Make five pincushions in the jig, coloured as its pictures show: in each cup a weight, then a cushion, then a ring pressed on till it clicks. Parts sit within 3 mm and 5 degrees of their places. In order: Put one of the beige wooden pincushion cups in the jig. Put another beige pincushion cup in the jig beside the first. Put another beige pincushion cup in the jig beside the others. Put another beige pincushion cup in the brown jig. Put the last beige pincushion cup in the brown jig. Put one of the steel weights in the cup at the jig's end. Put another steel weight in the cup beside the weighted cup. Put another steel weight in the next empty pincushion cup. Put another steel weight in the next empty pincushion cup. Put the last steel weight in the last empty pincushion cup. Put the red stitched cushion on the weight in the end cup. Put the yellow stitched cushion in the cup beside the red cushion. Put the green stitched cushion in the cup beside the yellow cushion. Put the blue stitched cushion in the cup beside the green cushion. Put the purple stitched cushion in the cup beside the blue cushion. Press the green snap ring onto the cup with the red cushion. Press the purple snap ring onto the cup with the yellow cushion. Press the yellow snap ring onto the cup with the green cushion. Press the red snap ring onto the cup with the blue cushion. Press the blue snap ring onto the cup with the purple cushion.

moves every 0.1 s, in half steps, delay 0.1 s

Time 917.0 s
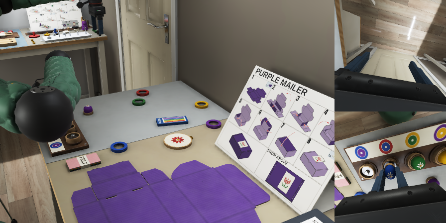C526 R409654542500600500455500589028e435586420 L410612716500600500455500590110e284574728

R499516498
R499518498
R499520498
hold
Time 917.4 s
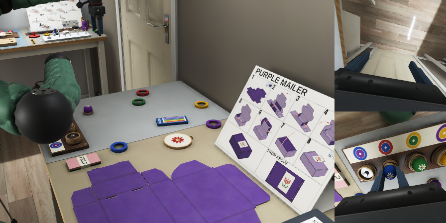C526 R409656542500600500455500589032e435588420 L409612716500600500455500590110e285574728

hold
hold
hold
hold
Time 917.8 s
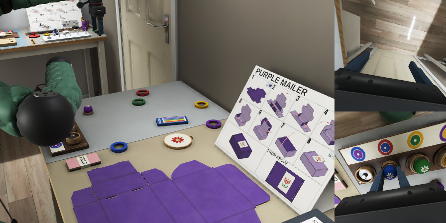C526 R409658542500600500455500589034e435589420 L410612716500600500455500590110e284574728

hold
R499498498500500500515
hold
hold
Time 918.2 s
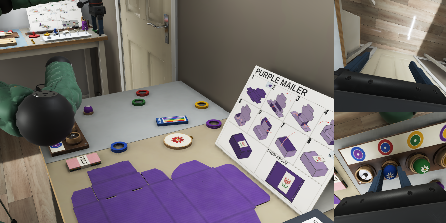C526 R409658542500600500455500589048e435589420 L410612716500600500455500590110e285574728

hold
R499490498
R499478498
R500460504
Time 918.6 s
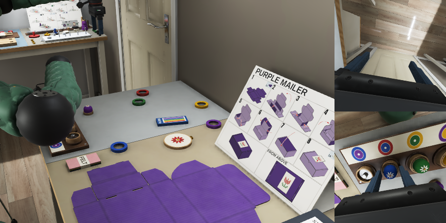C526 R409657542500600500455500589049e435588420 L410612716500600500455500590110e284574728

R502444514
R505446540e524472546
R510464568
R515482590
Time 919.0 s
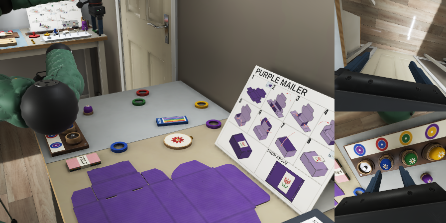C526 R410647548500600500455500589049e437584424 L409612716500600500455500589110e285575728

R518490600
R515498599
R516498596e533498604
R516500596e527500606
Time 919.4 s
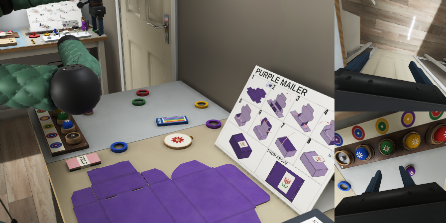C526 R413646566500600499455500589049e446582445 L410612716500600500455500590110e285575728

R515504594e522504604
R510520575
R509534547
R504538518
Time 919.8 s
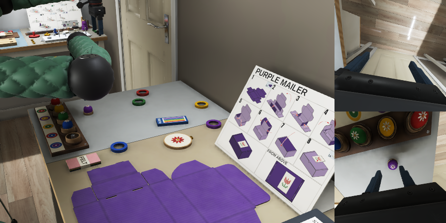C526 R417649587500600499455500589049e451582465 L410612716500600500455500590110e285575728

R502528504
R499514498
R497504499
hold
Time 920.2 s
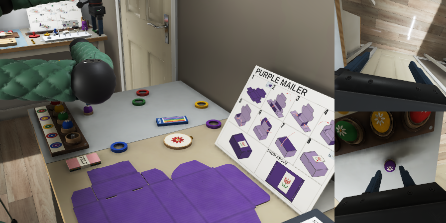C526 R417654588500600500455500589049e451586468 L410612715500600500455500590110e284575728

R499498498
hold
hold
R499498498
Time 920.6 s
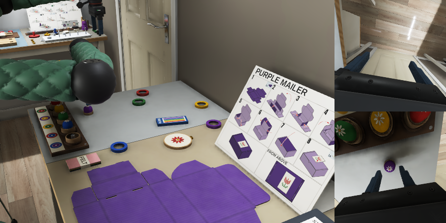C526 R417655588500600500455500589049e451586468 L409612716500600500455500589110e284575728

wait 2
R500508496
R501520493
R501530493
R500532496
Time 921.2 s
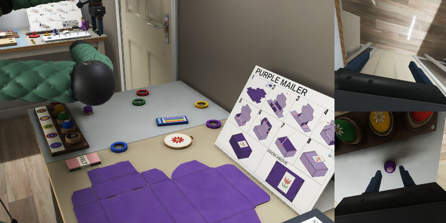C526 R417656588500600500455500589049e451588467 L409612716500600500455500590110e284575728

R499528498
R499520498
R499510498
R499504498
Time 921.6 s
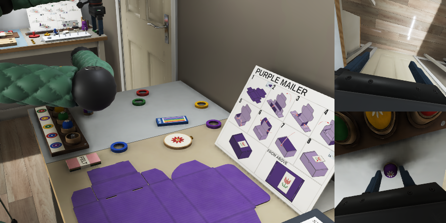C526 R418663588500600500455500589049e451591467 L410612716500600500455500590110e284575728

hold
hold
R499498498500500500476
hold
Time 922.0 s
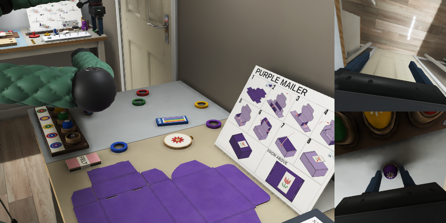C526 R418664588500600500455500589049e451592468 L409612716500600500455500590110e284575728

hold
hold
R499490498
R498474496e500486504 Le514504498
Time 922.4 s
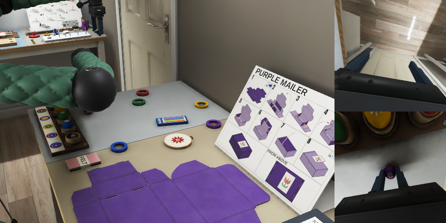C526 R418664588500600500455500589029e451592468 L409612716500600500455500590110e284575728

R498452492
R498432486
R497424466
R500424438
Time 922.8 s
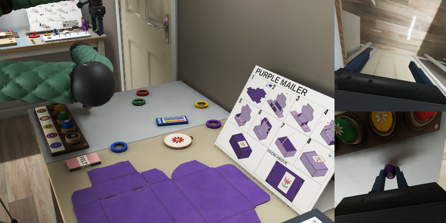C526 R417656587500600500455500589028e451586466 L410612716500600500455500590110e284575728

R501442411
R501468394e473488400
R499488388e468500389
R500496387e461506388
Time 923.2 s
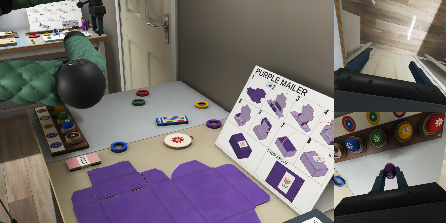C526 R417644570500600500455500589028e447581448 L409612716500600500455500590110e284575728

R500498387e454506387
R500500385
R499498388
R500502385
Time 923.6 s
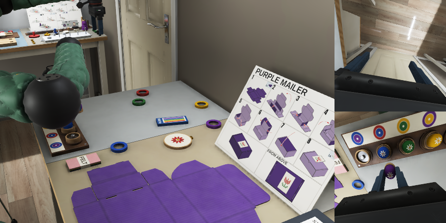C526 R417644547500600500455500589028e437582423 L409612716500600500455500589110e284575728

R500514401
R499528428
R498532459e475510465
R500526482
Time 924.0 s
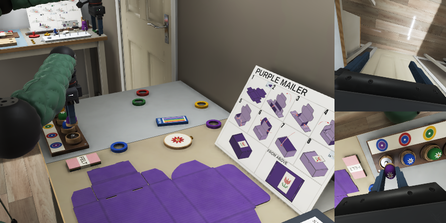C526 R417647527500600500455500589028e423586401 L409612715500600500455500589110e284575728

R500514496
R497506499
hold
R497498499
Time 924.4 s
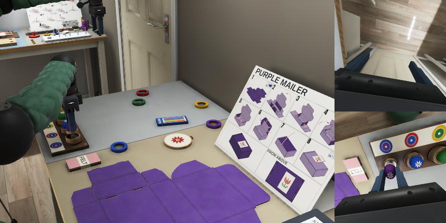C526 R418651525500600500455500589028e421586399 L410612716500600500455500590110e285575728

hold
hold
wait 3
R498498501
hold
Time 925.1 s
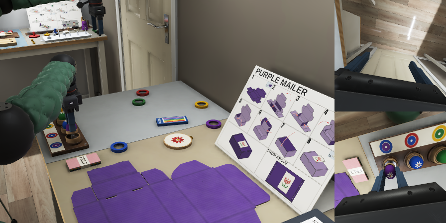C526 R417651525500600500455500589028e421586399 L410612716500600500455500590110e285575728

hold
hold
R499504498
R499510498
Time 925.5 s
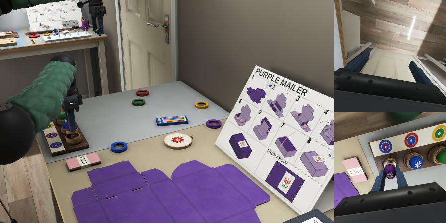C526 R418651525500600500455500589028e422586400 L410612716500600500455500590110e285575728

R499516498
R499518498
R498518501
R498516501
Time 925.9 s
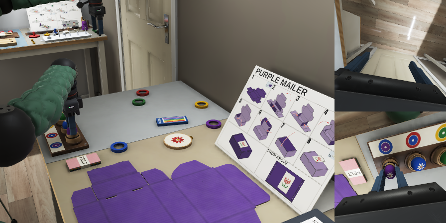C526 R418655525500600500455500589028e422588400 L410612716500600500455500590110e285575728

R497518499
R499520498
hold
hold
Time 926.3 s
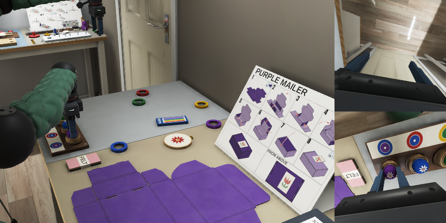C526 R418658525500600500455500589032e422589400 L410612716500600500455500589110e285575728

hold
hold
R497498499500500500515
hold
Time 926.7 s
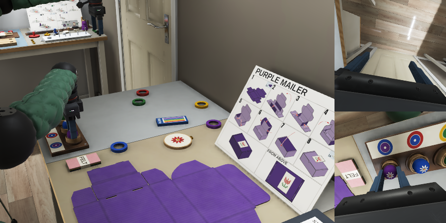C526 R418658525500600500455500589034e422589400 L409612715500600500455500590110e285575728

hold
hold
R499494498
R500482500
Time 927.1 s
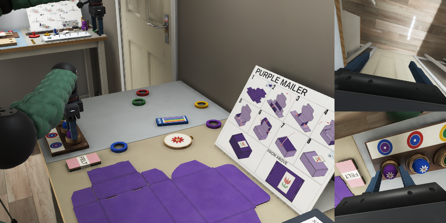C526 R418658525500600500455500589049e422589400 L410612716500600500455500590110e285575728

R502468504
R508452518
R520446537502500499522
R533456562e548478570
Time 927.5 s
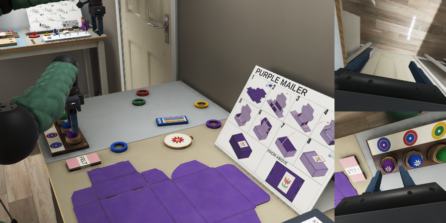C526 R419651528500600500455500589049e423587401 L409612715500600500455500589110e285575728

R545472583500500500500e561478588
R552486593
R553492595
R553496595
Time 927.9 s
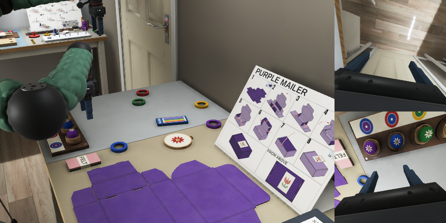C526 R429646545499600500455500589071e433583416 L410612716500600500455500590110e285575728

R553498595
R552498593e543500601
R552498593e537496599
R553498595
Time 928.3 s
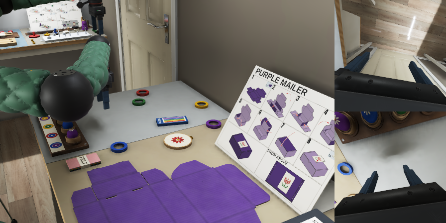C526 R439646562499600500455500589071e443583436 L410612716500600500455500590110e285575728

R555498594
R553496590
R555498594
R552498593e518502604
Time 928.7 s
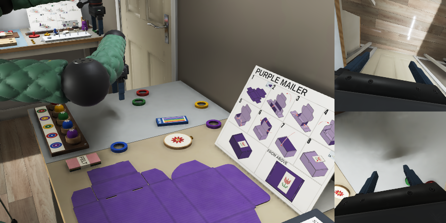C526 R452646585499600500455500589071e449582456 L410612716500600500455500590110e284575728

R553498595
R553502590
R551510586
R538524564
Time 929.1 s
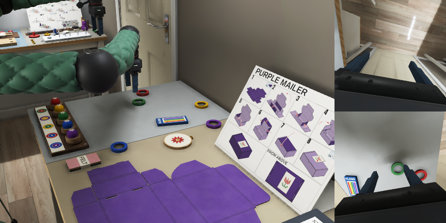C526 R464647605499600500455500589071e452582477 L409612716500600500455500590110e284575728

R522536538
R510532513
R503520501
R501508497
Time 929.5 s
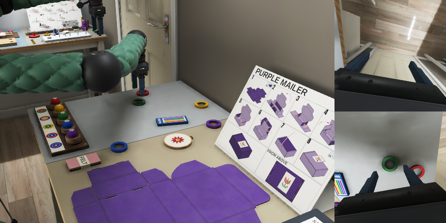C526 R468653613499600500455500589071e453586487 L410612716500600500455500590110e284575728

hold
R499498498
R499498498
hold
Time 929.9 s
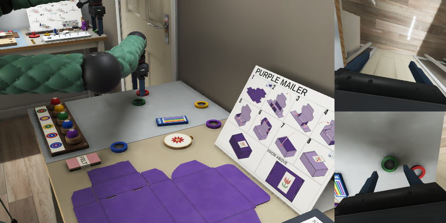C526 R468654613500600500455500589071e453587487 L409612716500600500455500589110e284575728

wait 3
R500496496
hold
hold
R498498496
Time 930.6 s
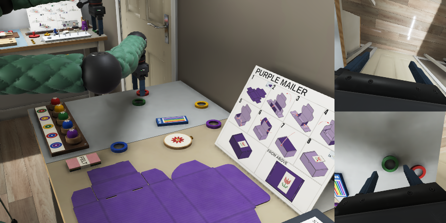C526 R468654613500600500455500589071e453587487 L409612716500600500455500590110e284575728

hold
R498500496
R496510497
R496526495
R497538495
R498542496
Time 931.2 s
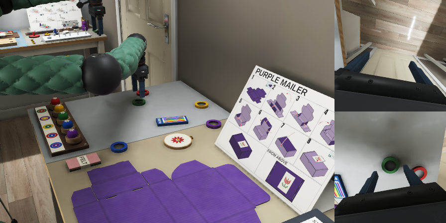C526 R468657612500600500455500589071e453588487 L409612716500600500455500590110e284575728

R499538498
R499528498
R498514496
R498506496
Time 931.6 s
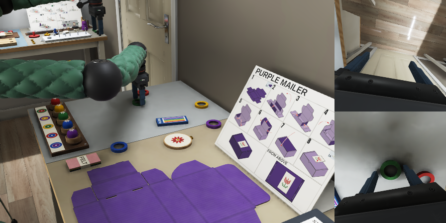C526 R468665612500600500455500589071e453592487 L410612716500600500455500590110e284575728

R499500498
R499498498500500500460
R499498498500500500460
R499498498500500500460
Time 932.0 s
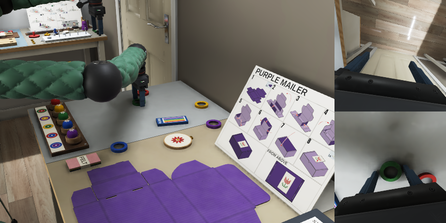C526 R468666612500600500455500589071e452593487 L409612716500600500455500590110e284575728

R499496498500500500460
R499494498500500500490
R498482496500500500490e500494509
R498464496500500500490
